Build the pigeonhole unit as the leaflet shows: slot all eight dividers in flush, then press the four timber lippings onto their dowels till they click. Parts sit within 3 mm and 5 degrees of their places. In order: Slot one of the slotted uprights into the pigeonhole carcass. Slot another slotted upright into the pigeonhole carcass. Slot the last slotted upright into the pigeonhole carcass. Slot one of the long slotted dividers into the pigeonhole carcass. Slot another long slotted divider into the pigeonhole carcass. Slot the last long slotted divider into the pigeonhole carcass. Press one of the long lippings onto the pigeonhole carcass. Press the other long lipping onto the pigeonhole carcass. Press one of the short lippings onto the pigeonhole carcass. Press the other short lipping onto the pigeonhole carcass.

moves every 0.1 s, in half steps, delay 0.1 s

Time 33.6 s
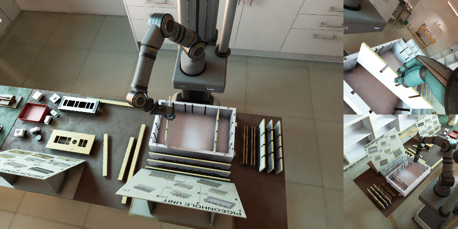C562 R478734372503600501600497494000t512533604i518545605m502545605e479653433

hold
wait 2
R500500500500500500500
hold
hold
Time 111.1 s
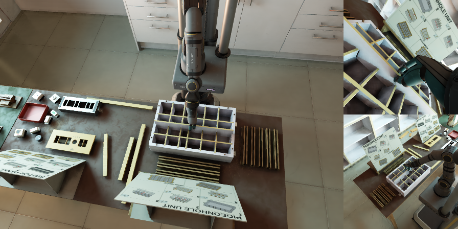C562 R507745363498600499483498401000t514534604i517546605m504546605e510641442

R502550498m499487493
hold
R502510500
hold
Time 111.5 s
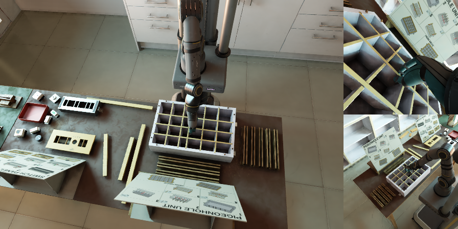C562 R507752363499600499483498401000t514534604i518546605m505546605e507643436

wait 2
R500502500t503520491i499487494m499492496
R500504500t500502500i500499500m500499500
Rt500499500i500501500m500501500
R498502500t500499500i500501500m501502500
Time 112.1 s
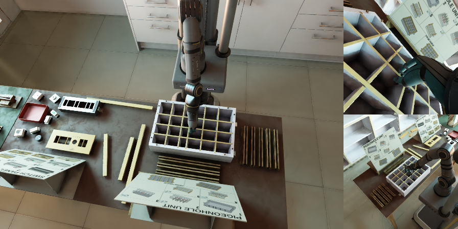C562 R507752363499600498483498401003t513532605i517548606m505548605e507643436

R498500500t501499499i500502499
R498494500t501498500i500502500m500502500
R496474501t500494500i500505500m500505500
R496454499m499505500
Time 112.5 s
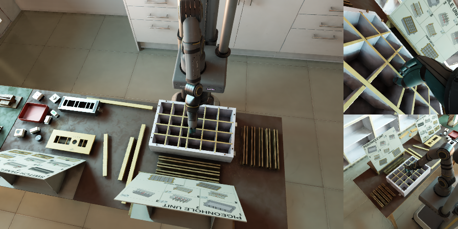C562 R507752363499600499483498401007t514530604i517550605m505550605e507643436

R495448497t499496500i500502500m499502500
R494454491m498500500
R490460487502500500500
R488464486e503496516
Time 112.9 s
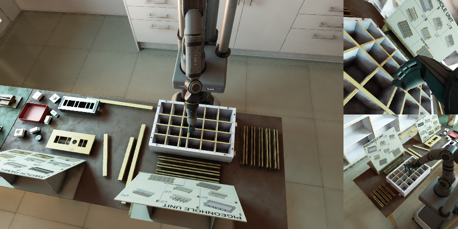C562 R506744362499600498483498401014t513526605i517553605m504553605e510641443

R488464486e501500520
R488464486
R472462490t500494500i500506500m500506500
R445476497502498498500t500491500i500509500m500509500
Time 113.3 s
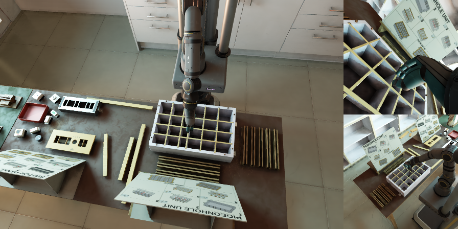C562 R504738360498600499483499402017t513524605i517554605m503554605e510641446

R418492505502500498500
R400500522
R395500539502500500500
R391498554500500500500
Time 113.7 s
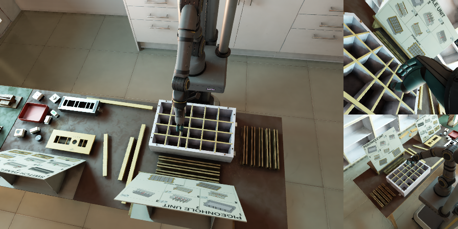C562 R489737363500600500482500402032t513517605i517561605m503562605e508641447

R386500563
R383500567
R383500567
R383500569500502500500
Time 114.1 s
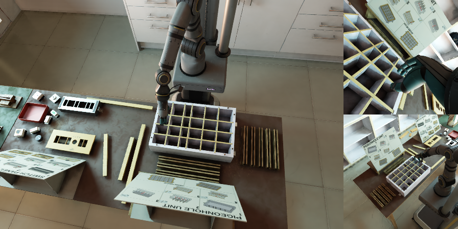C562 R470737374500600500482500402032t513517605i517562605m503562605e506640449

R381500570
R382502571
R381500570e456508493
R384500571
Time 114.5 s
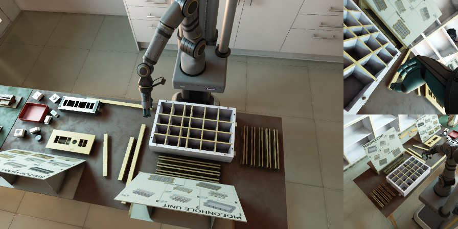C562 R452737384500600500481500402032t513517605i517562605m503562605e503641448

R382500571
R383500569
R383502569500502500500
R383502569
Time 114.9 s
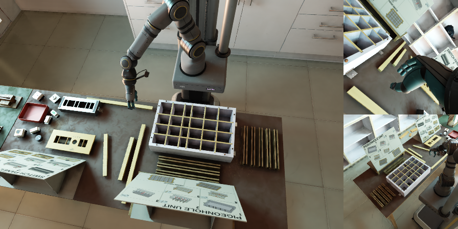C562 R430737397500600500481500402032t513517605i517562605m503562605e491644446

R384500571
R384506571
R387516569
R408548555500502502500
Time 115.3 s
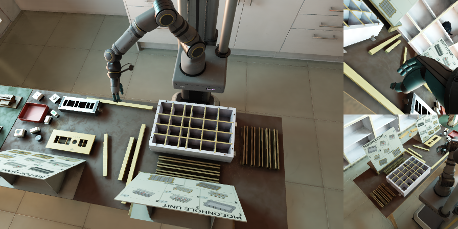C562 R411738409501600500481500402032t513517605i517562605m503562605e478650445

R435582539
R465598520
R485594508
R496566501
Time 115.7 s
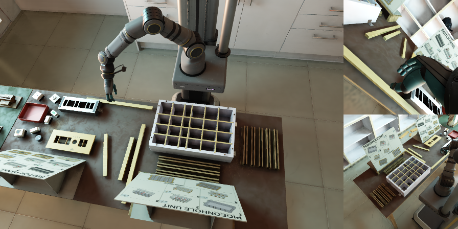C562 R402752414500600500480500402032t513517605i517562605m503562605e467659445

R500536500
hold
hold
hold
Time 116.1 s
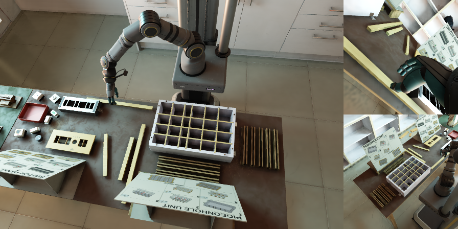C562 R402757414500600500480500402032t513517605i517562605m503562605e465661445

hold
hold
R502498498
R501498496
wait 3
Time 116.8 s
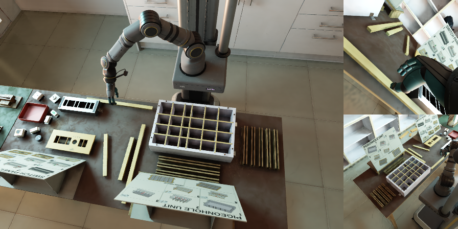C562 R402757414500600500480500402032t513517605i517562605m503562605e465661445

R500518500
R502538502
R503554504
R503558504t500503500i500497500m500497500
R501542504500502500500t500506500i500495500m500495500
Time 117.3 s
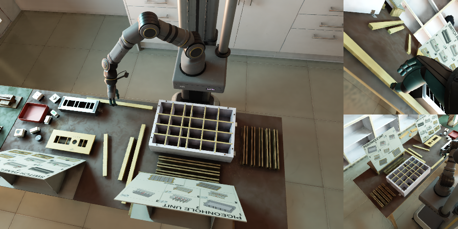C562 R402763414500600500480500402032t513517605i517562605m503562605e462664445

R500524502i500495500m500495500
R500510500t500505500i500495500m500495500
R502506498t500504500i500495500m500495500
Rt500504500i500495500m500495500
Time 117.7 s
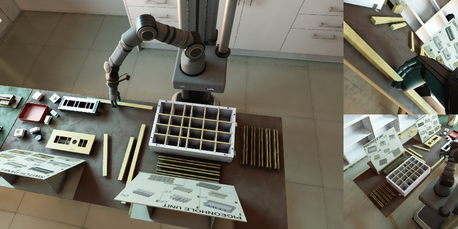C562 R402768414500600500479500402020t513523605i517555605m503555605e460666445

R500502498t499499500i500495500m500495500
Rt500503499i500498499m500499499
R500502500t501509497i500496498m500499498
Rt501514496i500494498m500498499
Rm500497499
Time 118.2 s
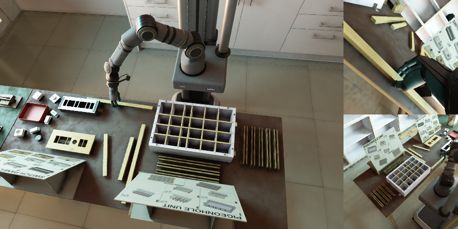C562 R402768414500600500479500402016t513524604i517553605m503553605e460666445

Ri500493498
hold
R500488498m501496499
R500466498
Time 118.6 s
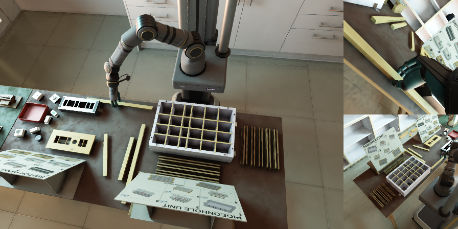C562 R403768414500600500479500402015t513525604i518552605m503553605e460666445

R500434498
R502402498
R502380498
R506370497502500498500
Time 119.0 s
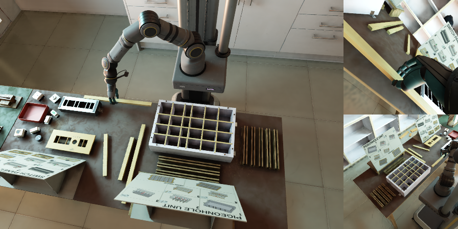C562 R402754414500600500479500402015t513525604i518552605m504553605e467659445

R523384480
R552414457
R579450435
R597476422500498500500
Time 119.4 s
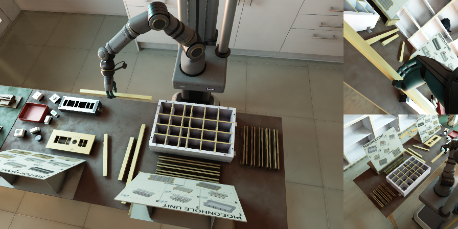C562 R409738409500600500479500402015t513525604i518552605m504553605e478650445

R604490417
R606496414
R606498414
R606500414
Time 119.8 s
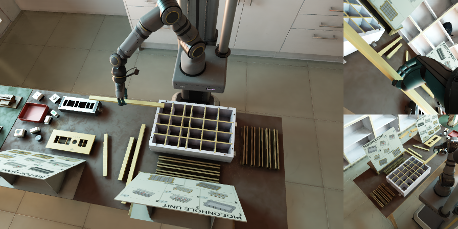C562 R427737395500600500480500402015t513525604i518552605m504553605e489645445

R606500416
R604500417t502512497m500496498
R604500417
R604498415500498500500
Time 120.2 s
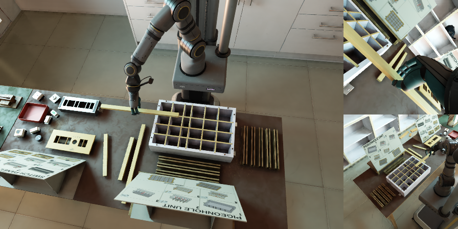C562 R445737381500600501480501402015t514525604i518553605m504553605e496643445

R606498414
R606498414
R606500414
R604498415
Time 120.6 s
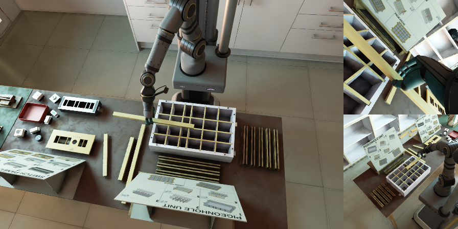C562 R462737367500600501481501402015t514525604i518553605m504553605e501642443

R604498415498498498500
R604498415
R606498414
R608498414
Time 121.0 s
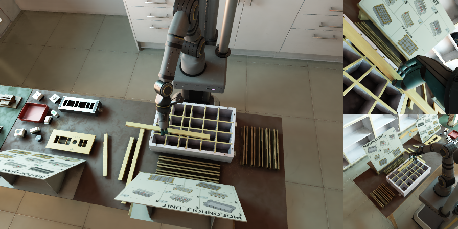C562 R480737353500600500482500402015t514525604i518553605m504553605e504643437

R606498414500500500500
R606498414
R590508427
R567526449
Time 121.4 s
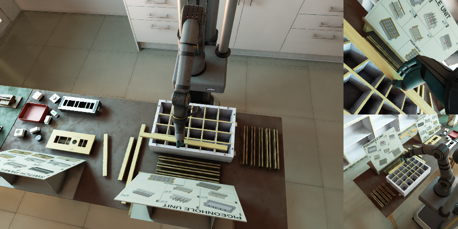C562 R497737339500600501482501402015t514525604i518553605m504553605e512646428

R538532472
R516524487
hold
hold
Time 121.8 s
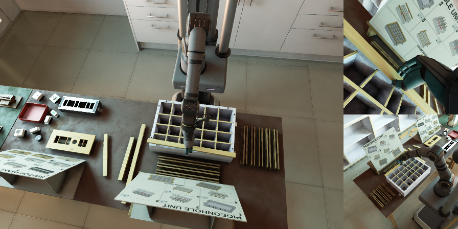C562 R502741335500600501482501402015t514525604i518553605m504553605e514649424

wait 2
R500500500500498500500
R500502500
R498508498502496498500
R498514498
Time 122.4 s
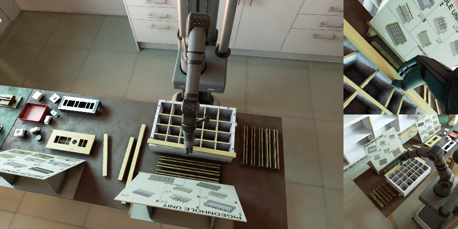C562 R502742335500600501482501402015t514525604i518553605m504553605e514649423

R496516499504496497500
R498516498
R498516500
R500512500
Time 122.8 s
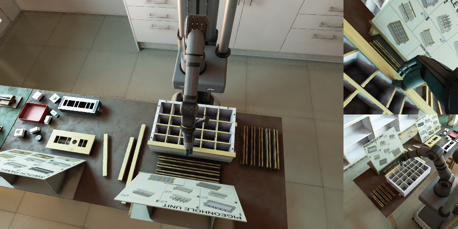C562 R502744335501600502484502401015t514525604i518553605m504553605e512650422

R500508500
hold
hold
R500506500t501515495i499490497m500496499
R500510500t502526489i499483493m500492497
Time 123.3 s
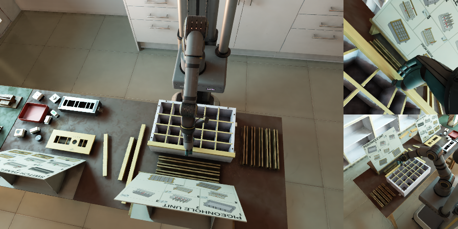C562 R502745335501600502484502401015t514525604i518552605m504553605e512650421

R500514500t504534483i499478490m500489496
R500518498i499478489m500489495
R500518500t504535482
R502524500
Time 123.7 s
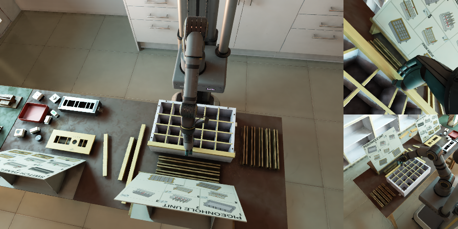C562 R502746335501600502484502401013t514525604i518551605m503551604e512650421

R502528500i497479490
R502532500
hold
hold
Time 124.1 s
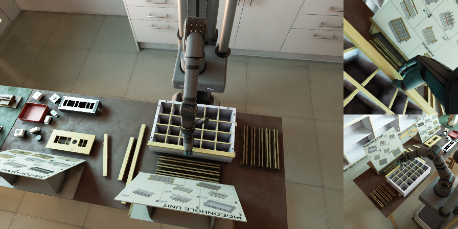C562 R502748335501600501484501401013t514524604i520550604m503550603e511651419

hold
hold
R502516502t501520493i498490496m501495498
R502512502t500501500i500499500m500499500
R502508502t500499500i500501500m500501500
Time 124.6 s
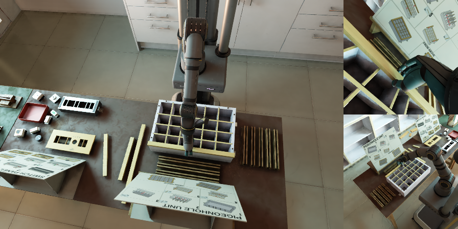C562 R502748335501600501484502401015t513523605i519551604m503551603e511651419

Rt500499500i501501500m500502500
R500498500t500498500i500502500m500502500
R498490500t500497500i500503500m500503500
R498472500t500493500i500509501m500508501
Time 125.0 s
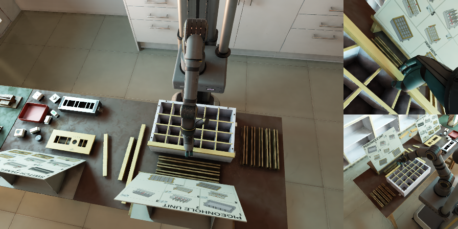C562 R502749335501600502484502401020t513521605i520553605m503553603e511651419

R494450499500504500500t500495500i499508501
R467438497498522498500t500497500m500505501
R432436495497542494500i498502500m500502501
R398454494495564493500m500501501
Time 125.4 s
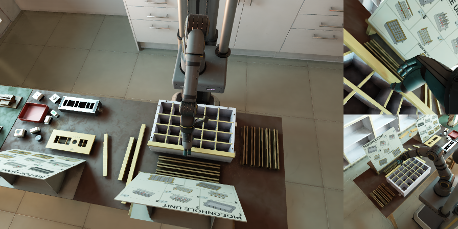C562 R498740334503600501475502403032t513516605i519561605m503561605e514649423

R375476492494580491500t500501500
R363492493493588491500m500501500
R359498492491592493500
R359500492489592494500
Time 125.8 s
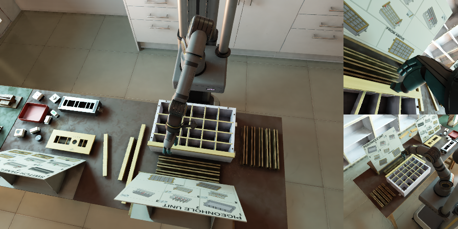C562 R480737333508600496438502422032t513517605i518561605m503561605e517651420

R359500492487592496500
R359500492488592498500e516576423
R361502492488592498500e502588421
R363508491488590500500
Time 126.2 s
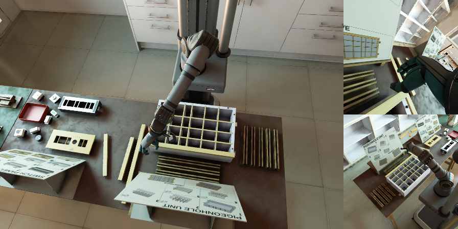C562 R453737331506599485405501470032t513517605i518561605m503562605e520663406

R369520492488586500500
R396554494490568502500
R428588495492548501500
R461602498496526503500
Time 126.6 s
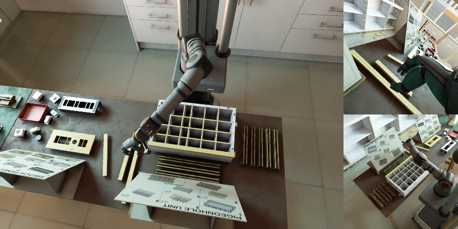C562 R434744329498598479401501512032t513517605i518561605m503562605e513680395

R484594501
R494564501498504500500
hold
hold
